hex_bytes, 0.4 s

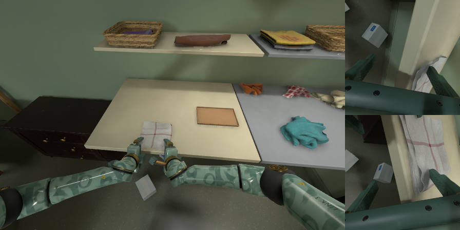R -37 617 338, -28 61 74, 7 -76 65, 110. L -161 618 350, 7 65 76, 6 -76 65, 110. Base. Head 6 46. Camera 1406, 0 72 70, 100 0 0

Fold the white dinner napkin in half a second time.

82973E78A6C280178300080773677F69E7FA80C000800800800800800
